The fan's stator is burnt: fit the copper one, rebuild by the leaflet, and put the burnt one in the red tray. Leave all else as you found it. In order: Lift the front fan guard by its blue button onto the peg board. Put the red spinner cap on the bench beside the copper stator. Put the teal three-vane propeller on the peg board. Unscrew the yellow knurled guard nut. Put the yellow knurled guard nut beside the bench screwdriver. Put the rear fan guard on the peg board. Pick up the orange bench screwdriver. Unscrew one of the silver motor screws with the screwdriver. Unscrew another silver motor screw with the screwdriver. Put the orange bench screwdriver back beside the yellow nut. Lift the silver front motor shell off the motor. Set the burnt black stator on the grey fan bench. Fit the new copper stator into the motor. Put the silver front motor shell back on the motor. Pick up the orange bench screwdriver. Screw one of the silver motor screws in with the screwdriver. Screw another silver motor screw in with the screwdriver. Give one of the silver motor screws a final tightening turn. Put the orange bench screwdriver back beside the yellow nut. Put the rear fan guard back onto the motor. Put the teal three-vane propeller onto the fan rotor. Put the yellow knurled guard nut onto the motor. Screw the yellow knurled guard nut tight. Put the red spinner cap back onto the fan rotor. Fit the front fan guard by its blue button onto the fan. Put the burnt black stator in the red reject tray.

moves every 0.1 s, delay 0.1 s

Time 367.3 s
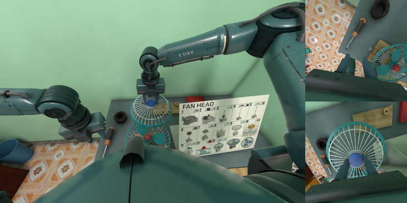C548 R497591326500600501600500508042e569514316 L447597287500600500595500533040e378522265 E492548

R497500450
R499500451e492490498
R499500455e490490498
R499501464e489493499
R500501480
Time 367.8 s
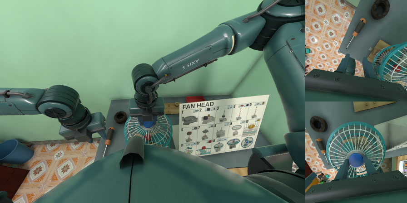C548 R496591299500600501600500508042e564509315 L447597288500600500594500533040e379522265 E492548

hold
R500500500
hold
hold
R499509501
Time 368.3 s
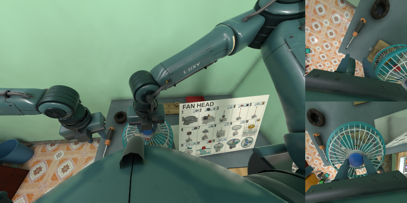C548 R496591294500600500600500508042e562509315 L447597288500600500594500533040e379522265 E492548

R499519502
R499521502500501501500
R499517501
R500509499500500500500
R500503499
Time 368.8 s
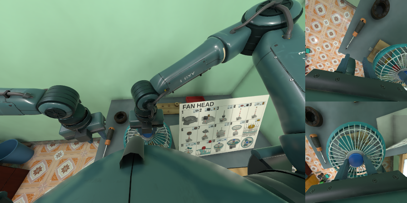C548 R495599295500600500600500507042e561513316 L447597287500600500594500533040e379522265 E492548

hold
hold
hold
R500502500
R500504500
R500505500
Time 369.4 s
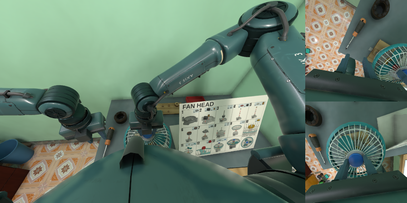C548 R495600295500600500600500507042e560514317 L447597288500600500594500533040e379522265 E492548

R500505500
R500505500
R500506500
R501508500
R501511500
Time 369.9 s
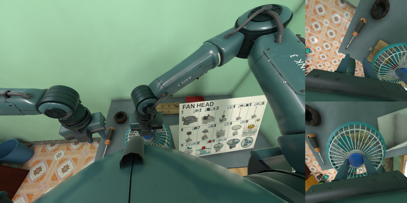C548 R495602295500600501600500507042e559515317 L447597288500600500594500533040e378522265 E492548

R501513500
R501514500
R500500501500500500500
hold
hold
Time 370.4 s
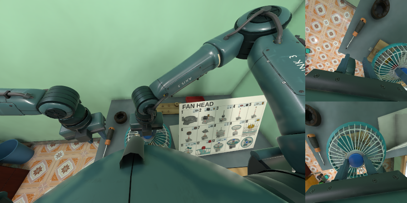C548 R495602295500600501600500508042e560515317 L447597287500600500594500533040e379522265 E492548

hold
hold
R500499501
R500498501
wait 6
R500500500
hold
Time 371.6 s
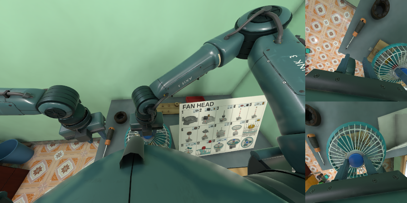C548 R495603295500600501600500508042e560516317 L447597288500600500594500533040e379522265 E492548

hold
hold
R500500500500500500540
R500500500500500500540
R500500500500500500540
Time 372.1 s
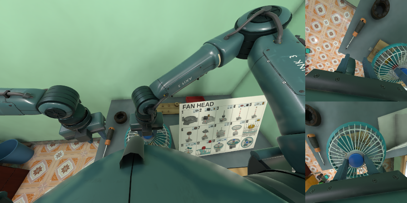C548 R495603295500600501600500508051e560516317 L447597288500600500594500533040e379522265 E492548

R500500500500500500538
hold
hold
hold
hold
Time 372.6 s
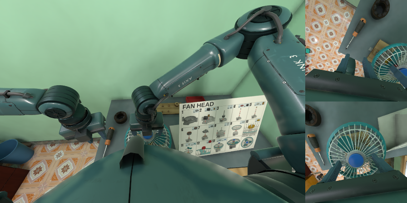C548 R495603295500600501600500508094e560516317 L447597288500600500594500533040e379522265 E492548

R500494500 L496500499
R500478500 L487500497
R496466504500505501500 L477500494
R486467513502518503500 L469500492
R477478522503530505500 L466500491
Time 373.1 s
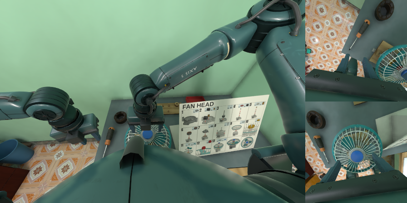C548 R494592296498600501600502501094e562511316 L440597286500600500594500533040e374523258 E492548

R471495527502534506500e484495499 L468500492
R469507530502534506500 L475500494
R468512531502534507500 L487501497
R468513532501535508500
R468512532501534509500
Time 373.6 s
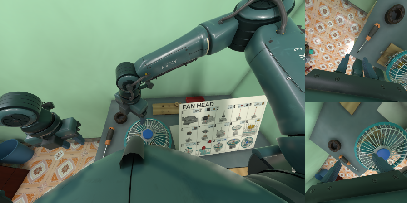C548 R477592312490599509579513440094e554510316 L428597282500600500595500533040e368529239 E492548

R468512531500534510500
R468512531500534510500
R468513532499533510500e477513499
R468514531498533511500
R470516529498533512500
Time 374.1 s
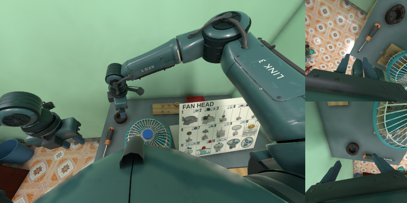C548 R457599330480597517517520404094e539519316 L428597282500600500594500533040e368529239 E492548

R474524525498534513500
R481533519497533513500
R489541511496532513500
R495543505495531514500
R498540501495529513500
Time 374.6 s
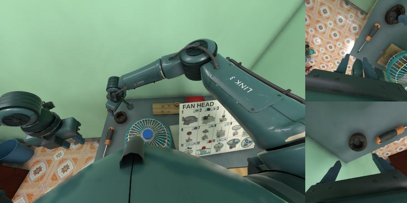C548 R448615339472593524458511410094e531531315 L428597282500600500594500533040e368529239 E492548

R500533500496523510500
R500518499498512506500
hold
hold
hold
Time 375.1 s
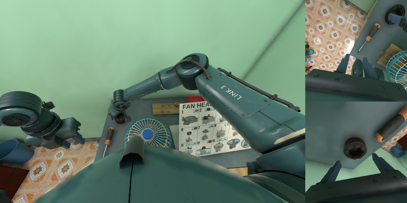C548 R448626339468590528435500424094e531539315 L428597282500600500594500533040e368529239 E492548

hold
R499512500
R498523501e497523497
R499524500e497525497
R500519500500501500500
R500511499
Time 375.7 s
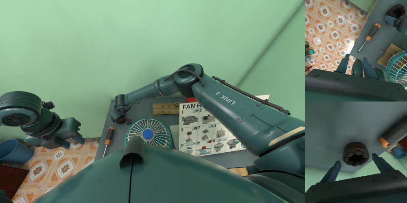C548 R448635340468590528434500425094e529548314 L428597282500600500594500533040e368529239 E492548

R500504500500500500500
hold
R500499500
R500499500500500500460
R500500500500500500460
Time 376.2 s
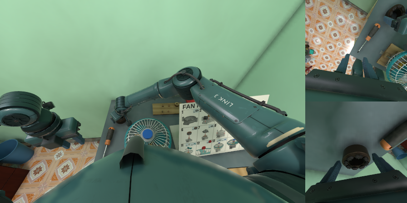C548 R448636340468590528434500425094e529548313 L428597282500600500594500533040e368529239 E492548

R500500500500500500460
R500500500500500500460
R500500500500500500460
R500500500500500500490
R500498500500500500490
R500490500500500500490
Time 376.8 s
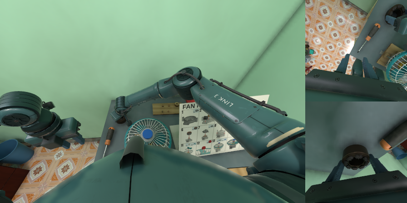C548 R448636339468590528434500425074e529548313 L428597282500600500594500533040e368529239 E492548

R499482500
R499484501
R500492500
hold
hold
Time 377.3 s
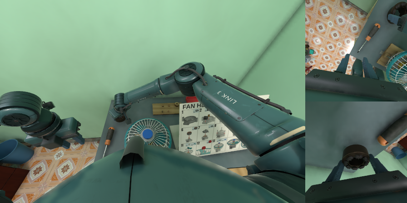C548 R448631339468591528434500425074e530545314 L428597282500600500594500533040e368529239 E492548

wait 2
R500496500 L500497500
R500489499e500489500 L500491500e500489500
R500480500e500480500 L500483499e500480500
R500475500e500475500 L500477499e500476500
R501474499e501474501 L500475499e500477499
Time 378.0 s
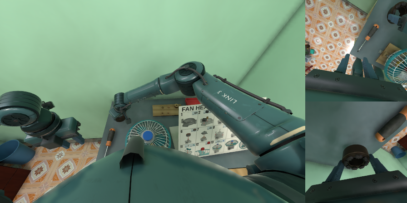C548 R448631340468591528434500425074e530545314 L427597282500600500594500533040e368528239 E492548

R500473499e501474501 L500475500e500478499
R500476500e501478501 L500478500e500480500
R500483500e500483500 L500485500e500482501
R501492500e499492499 L500494500e501489501
R500497500e499499500
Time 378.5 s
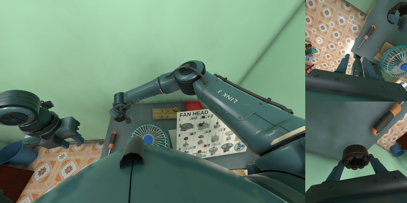C548 R448631339468591528434500425074e530545314 L427597282500600500594500533040e368528239 E492548

hold
hold
hold
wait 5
R514499502497507500500
R528501506494515500500
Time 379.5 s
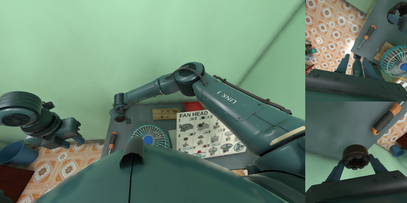C548 R448631339468591528434500425074e530545314 L427597282500600500594500533040e368528239 E492548

R541502510491521500500
R548502510489526500500e531493508
R553502511490529499500
R554502511491530498500
R553502511491529497500
